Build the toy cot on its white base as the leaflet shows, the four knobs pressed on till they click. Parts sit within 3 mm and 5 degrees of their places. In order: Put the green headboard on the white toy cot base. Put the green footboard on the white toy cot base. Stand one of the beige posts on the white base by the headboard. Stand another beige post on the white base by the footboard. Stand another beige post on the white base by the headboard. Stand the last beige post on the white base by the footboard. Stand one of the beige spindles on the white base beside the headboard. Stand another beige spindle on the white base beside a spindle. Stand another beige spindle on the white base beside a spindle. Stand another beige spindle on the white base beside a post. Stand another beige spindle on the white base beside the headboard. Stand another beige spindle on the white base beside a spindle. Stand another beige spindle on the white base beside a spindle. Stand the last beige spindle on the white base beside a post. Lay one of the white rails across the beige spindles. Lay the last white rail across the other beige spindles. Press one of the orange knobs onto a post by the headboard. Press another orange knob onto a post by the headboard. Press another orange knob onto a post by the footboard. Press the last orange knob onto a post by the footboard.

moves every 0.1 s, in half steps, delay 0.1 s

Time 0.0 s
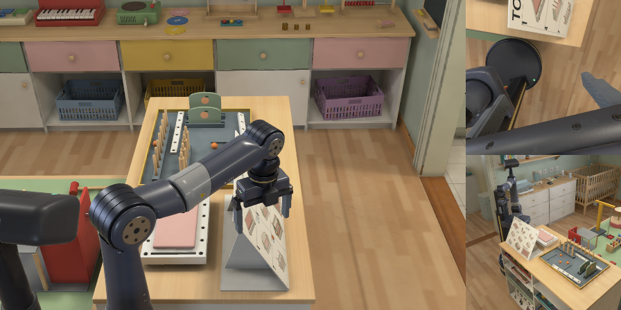C536 R513719485500600500590500543110e448665431

hold
R500496500
R500484500e500484500
R498470501e500468500
R498458501e500458500
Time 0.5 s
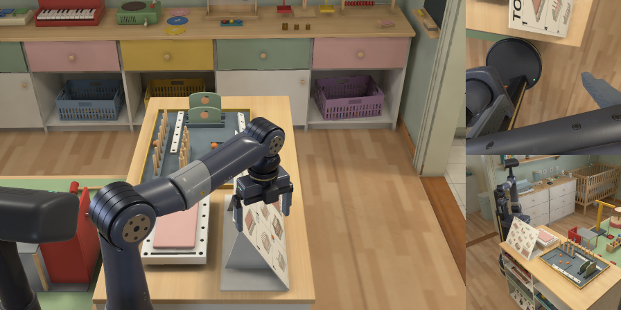C536 R513717485500600500590500543110e448664431

R500448500e500458500
R500448500e500458500
R500456500e500458500
R500458500e500458500
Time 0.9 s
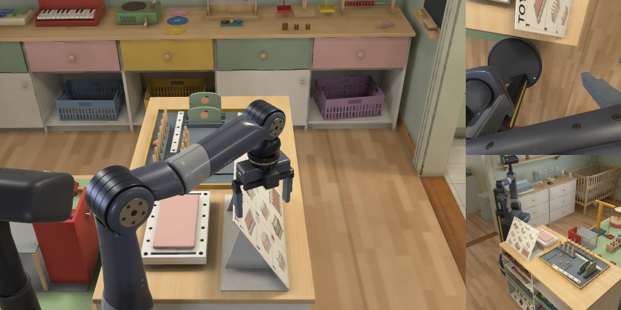C536 R513706485500600500590500543110e448655431

R500458500e500458500
R500460500e500458500
R498460501e500458500
R497458500e500458500
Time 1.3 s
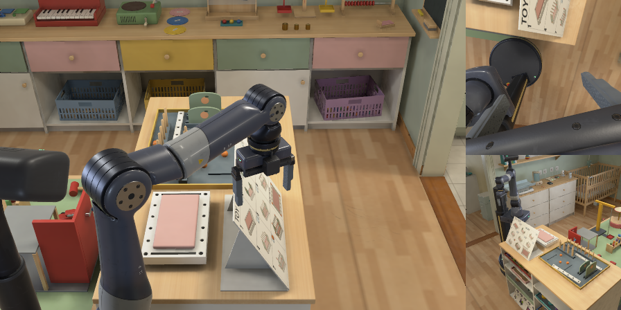C536 R513697485500600500590500543110e448646431

R499462498e499458498
R500474500e499462498
hold
hold
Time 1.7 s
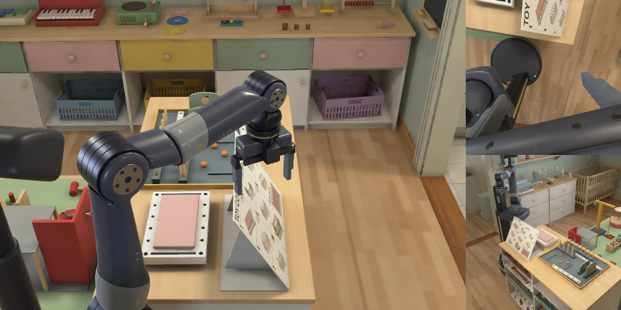C536 R513691485500600500590500543110e448637431

hold
hold
hold
R500498500500528500460
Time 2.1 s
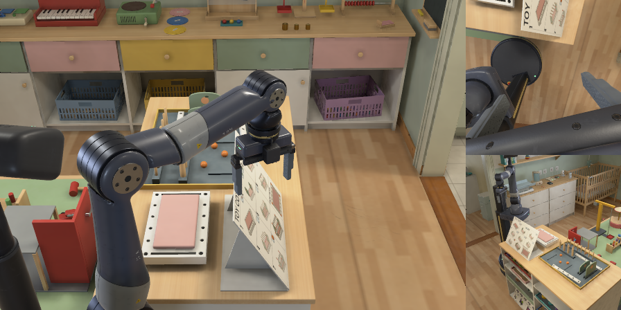C536 R513691485500600500590500543110e448636431

R500498500500556500460
R499500498500580500460
R499500498500594500460
R500500500500600500460
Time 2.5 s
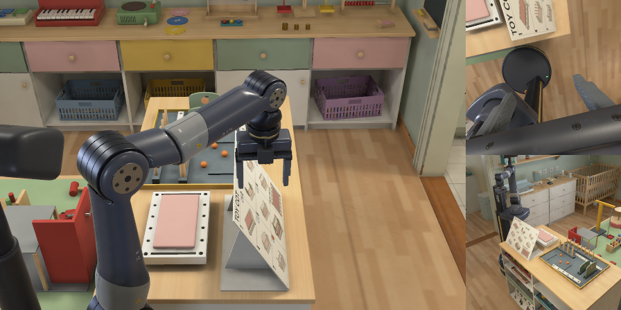C536 R513691485500600500600500498083e448636431

R498498501500598500460
R498498501500588500464
R500500500500568500500
R500500500500540500500
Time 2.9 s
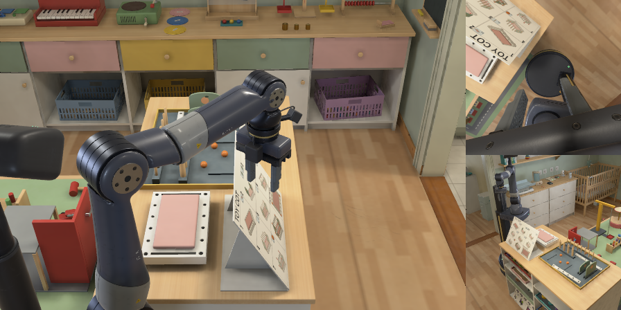C536 R513691485500600500577500436047e448636431

hold
hold
hold
B499499501
B496496504
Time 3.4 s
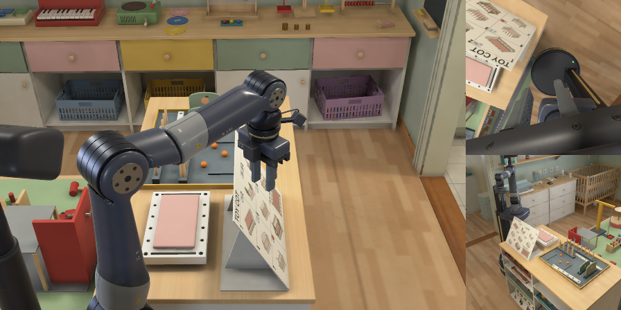C536 R513691485500600500569500427034e448636431

B492492509
B488488514
B485484518
B481480523
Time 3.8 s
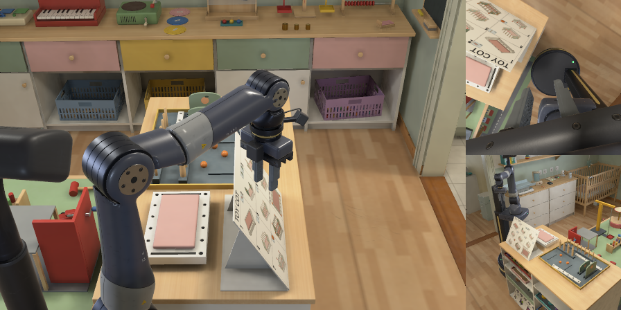C536 R515691485500600500571500429034e451636430

B477476527
B473472531
B470468535
B467465539
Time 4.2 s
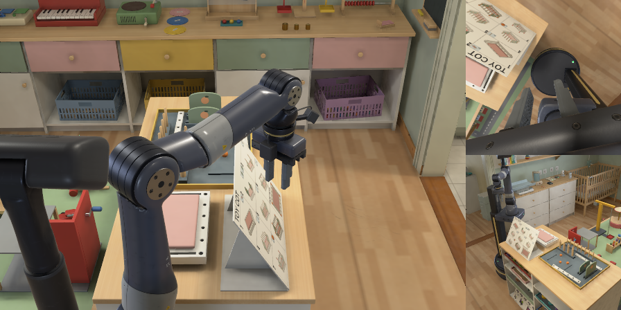C536 R523691486500600500576500435034e463636426

B464462543
B461458547
B459455549
B458453551
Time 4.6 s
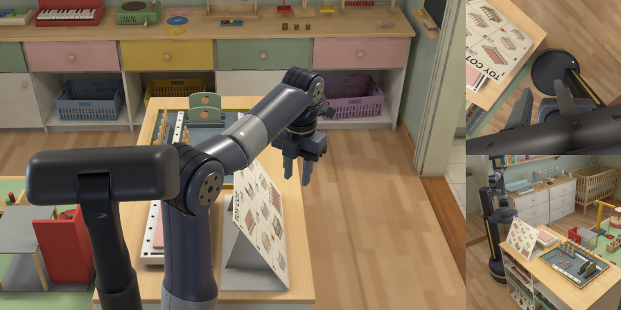C536 R534691489500600500584500445034e483636422

B455451554
B454450556
B452447559
B452446559
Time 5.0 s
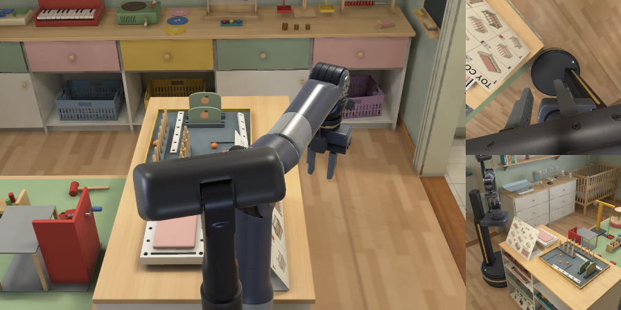C536 R548691494500600500591500460034e508636420

B451446559
B450445561
B451446560
B451445560
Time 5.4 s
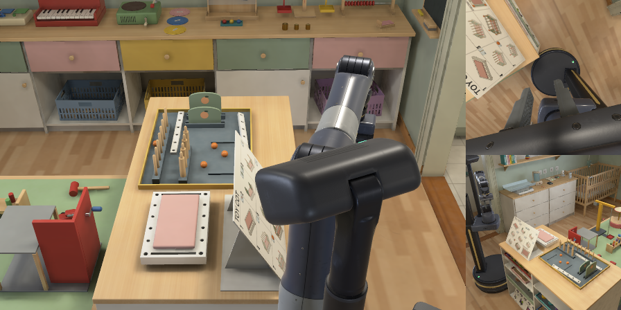C536 R562691503500600500597500477034e536636423

B451446559
B452447558
B453448557
B455450555
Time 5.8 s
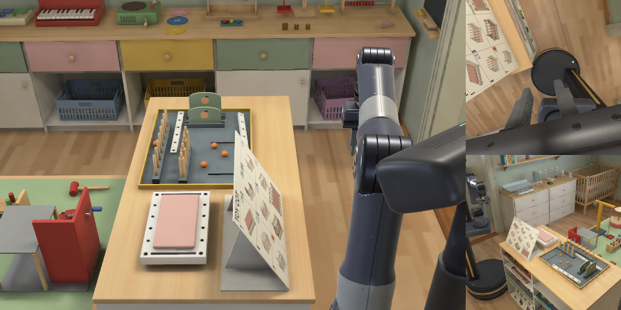C536 R574691514500600500600500495034e563636430

B456451554
B458454550
B459456549
B462460546
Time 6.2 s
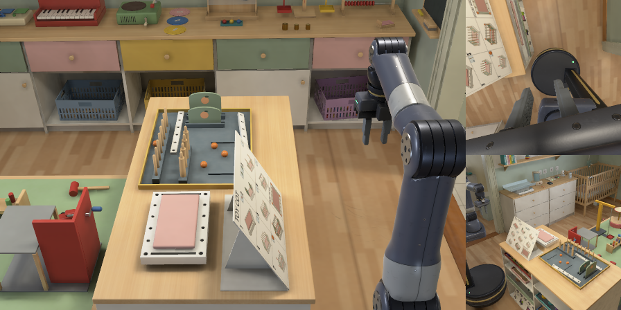C536 R583691526500600500599500511034e586636442

B466463541
B468466538
B471469534
B474473530
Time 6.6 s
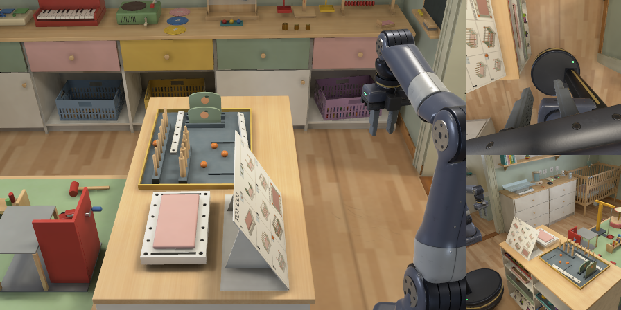C536 R589691537500600500597500524034e603636453

B478477526
B482481522
B486485517
B489489512
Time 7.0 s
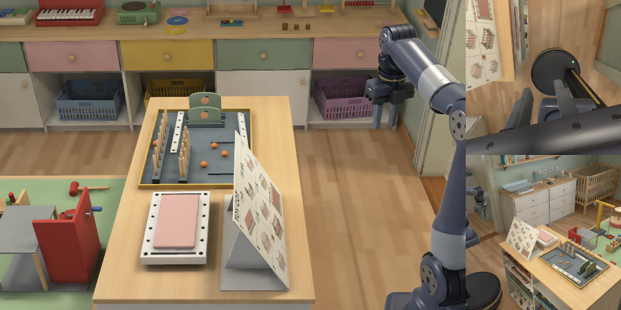C536 R592691544500600500595500531034e612636461

B493493508
hold
hold
hold
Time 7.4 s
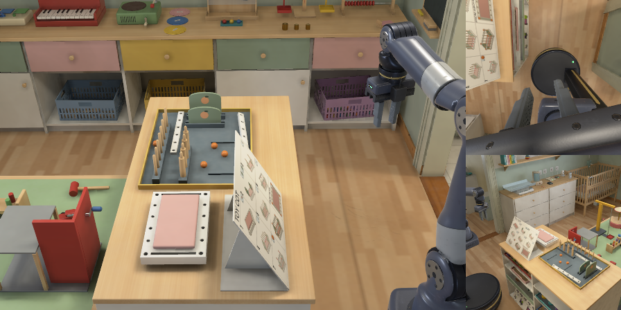C536 R593691546500600500594500534034e615636464

hold
hold
B500499500
B500494500
B500487500
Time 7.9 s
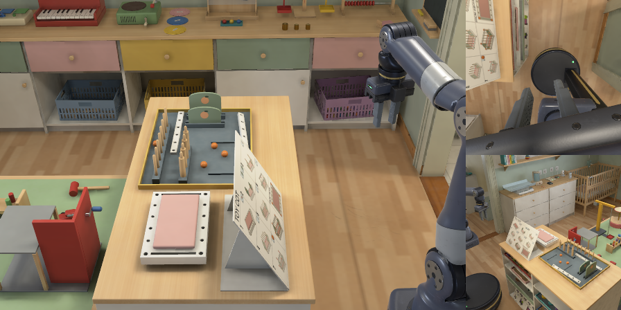C536 R593691546500600500594500534034e615636464

B501480500
B501474500
B501468499
B500462499
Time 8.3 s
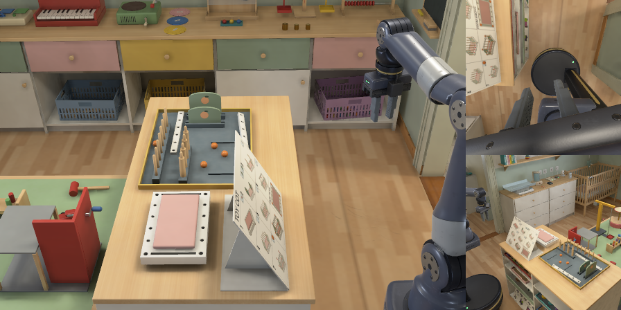C536 R592691553500600500594500534034e615636472

B500457499
B501452500
B502446500
B501441499
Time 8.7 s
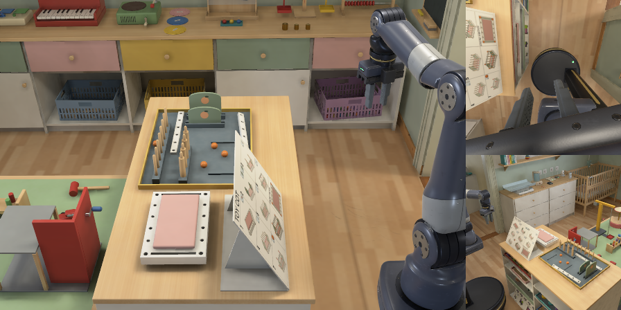C536 R592690572500600500594500534034e614636490

B501438499
B501435499
B502432499
B502430499
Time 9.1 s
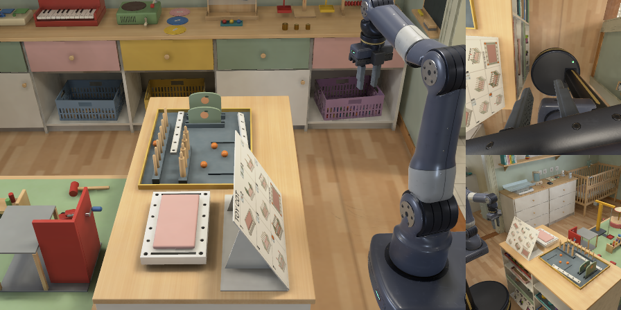C536 R591691599500600500594500533034e613636517

B501428499
B501427499
B501426499
B502427499
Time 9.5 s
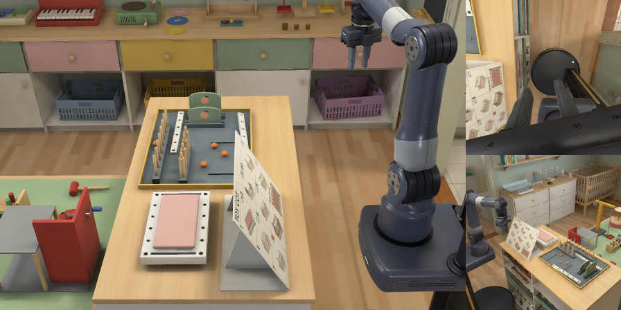C536 R590691630500600500594500533034e612636548

B502428499
B502430499
B501433499
B501436499
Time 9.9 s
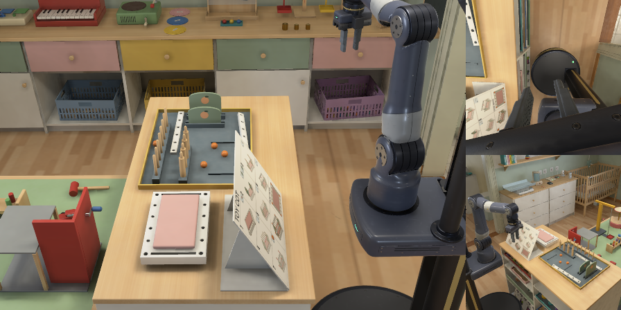C536 R589691662500600500594500533034e611636580

B501439499
B501442499
B501447500
B501451500
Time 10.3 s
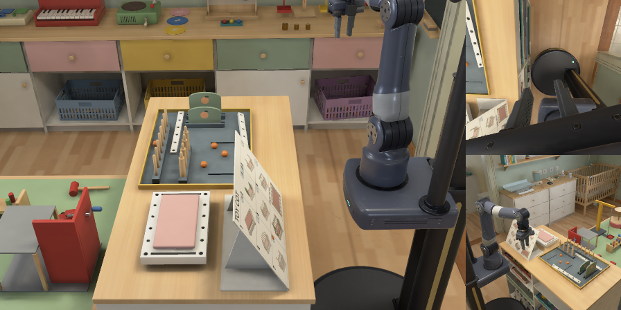C536 R589691689500600500595500533034e610636607

B501457499
B501462499
B501468500
B501475500
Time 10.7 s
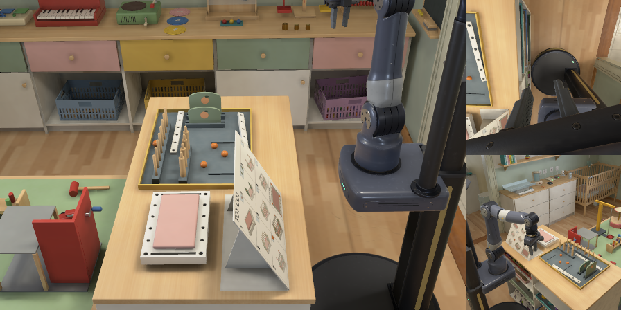C536 R588691708500600500595500532034e610636626

B500481500
B500488500
B500494500
hold
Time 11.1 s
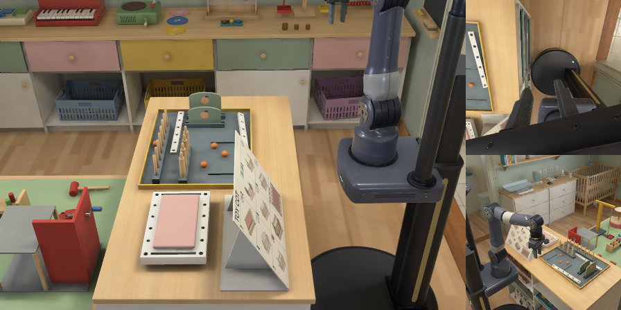C536 R588691717500600500595500532034e610636635

hold
hold
hold
R484508502501496502500
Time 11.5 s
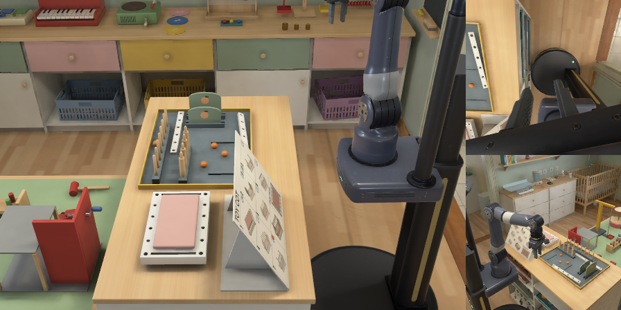C536 R588691717500600500595500532034e610636635

R464518505504490502500
R436532509507482502500
R414544513508476504500
R401552516508472504500
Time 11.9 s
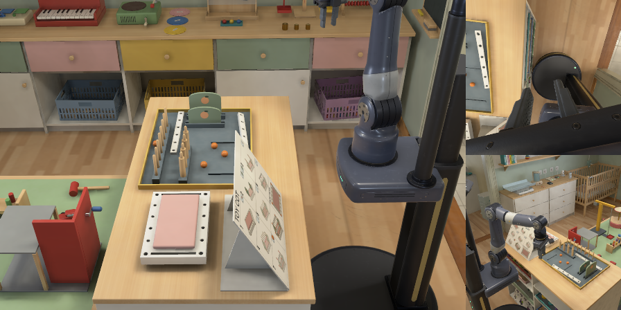C536 R578696718498600504591500542034e608636636

R398552515509470505500
R397552514509470505500
R400552514509472508500
R400552514509472508500
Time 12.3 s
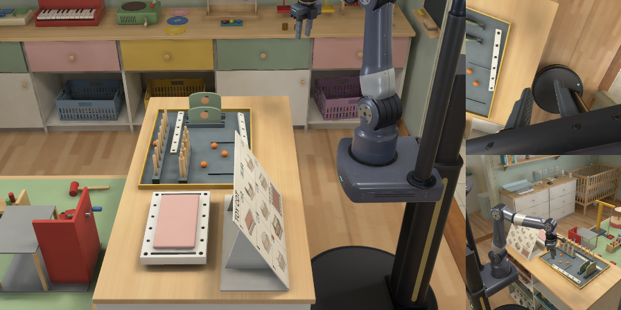C536 R556707721494599509580500560034e603638642

R398552515509470508500
R398552515509470508500
R400552514507472510500
R399552512507472510500
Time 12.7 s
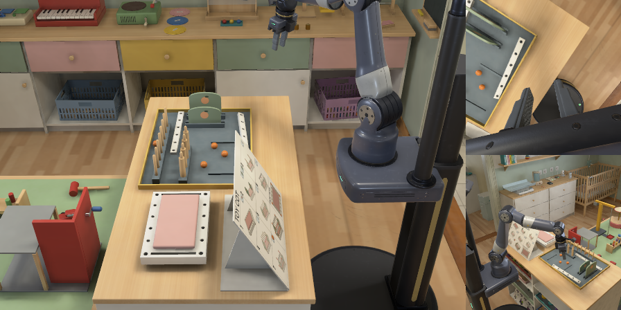C536 R534719724486598512565500576034e594641650

R399552512507472510500
R400552514506472511500
R400552514505472509500
R399554512505470509500
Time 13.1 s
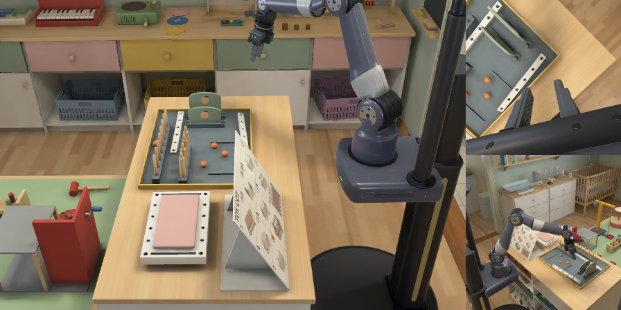C536 R512731727477597512548500588034e582647659

R399554512504470512500
R401552513504472512500
R401554513504472512500
R400556511504472512500
